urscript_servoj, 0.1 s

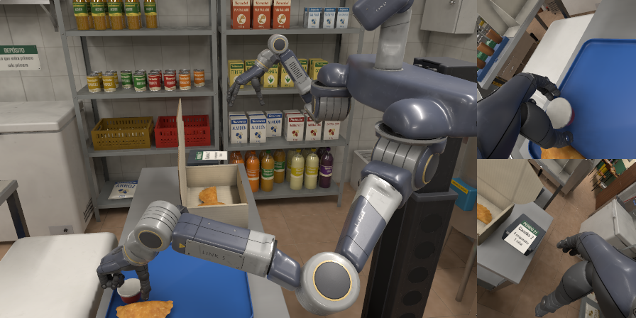R joints 100 74 -37 106 88 -107 -3, 308 -468 1148, 0 0 -100, 100 0 0, 96, tips 15 -12 123, 21 106 124, 4 106 125, -13 107 122, -28 104 102. L joints 36 64 -61 63 64 -65 -18, 648 202 929, 0 0 -100, -83 56 0, 65, tips 15 -6 124, 24 -87 125, 7 -87 125, -10 -40 66, -21 -39 59. Torso joints 588. Base. Camera 480 814 1496, -10 -91 -41, -99 11 0
servoj([1.7499, 1.2957, -0.6494, 1.8468, 1.5362, -1.8733, -0.0523]) # right
rq_move(0) # right
set_thumb([0.015, -0.012, 0.123]) # right
set_index([0.021, 0.106, 0.124]) # right
set_middle([0.004, 0.106, 0.125]) # right
set_ring([-0.013, 0.107, 0.122]) # right
set_little([-0.028, 0.104, 0.102]) # right
servoj([0.6251, 1.1135, -1.0640, 1.1050, 1.1235, -1.1407, -0.3223]) # left
rq_move(82) # left
set_thumb([0.015, -0.006, 0.124]) # left
set_index([0.024, -0.087, 0.125]) # left
set_middle([0.007, -0.087, 0.125]) # left
set_ring([-0.010, -0.040, 0.066]) # left
set_little([-0.021, -0.039, 0.059]) # left
set_torso([0.588])
set_base([0.000, 0.000, 0.0000])

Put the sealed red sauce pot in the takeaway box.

servoj([0.6249, 1.1122, -1.0651, 1.1052, 1.1228, -1.1416, -0.3234]) # left
rq_move(89) # left
set_thumb([0.015, -0.009, 0.124]) # left
set_index([0.024, -0.085, 0.125]) # left
set_middle([0.007, -0.084, 0.125]) # left
set_base([0.000, 0.000, 0.0002])
